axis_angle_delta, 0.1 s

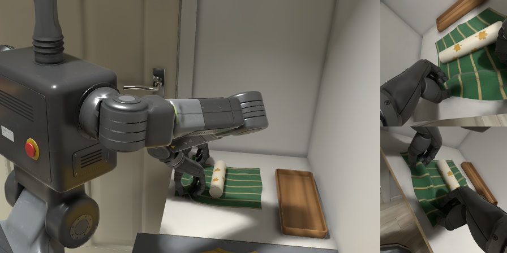R 405 -82 15, 0 0 -100, 93 -37 0, 24, tips 14 25 124, 21 64 126, 4 63 125, -13 58 122, -28 63 109. L 545 6 15, 1 0 -100, -75 66 -1, 21, tips 15 -26 124, 21 -62 126, 4 -62 125, -12 -61 122, -27 -60 109. Base. Camera -547 -852 818, 70 57 -43, 65 -76 5

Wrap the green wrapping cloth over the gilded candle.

right position: -0.1 0.4 -0.4; rotation: -0.15 0.96 0.24 0.3; gripper: 1.4; thumb: 0.1 0.5 0.0; index: 0.0 -0.6 0.0; middle: 0.0 -0.5 0.0; ring: 0.0 -0.6 0.0; little: 0.0 -0.5 0.0
left position: 0.0 0.4 -0.3; rotation: 0.68 0.71 0.19 0.2; gripper: 1.2; thumb: 0.0 -0.5 0.0; index: 0.0 0.6 0.0; middle: 0.0 0.5 0.0; ring: 0.0 0.5 0.0; little: 0.0 0.5 0.0
base: 0.0 0.0 0.0
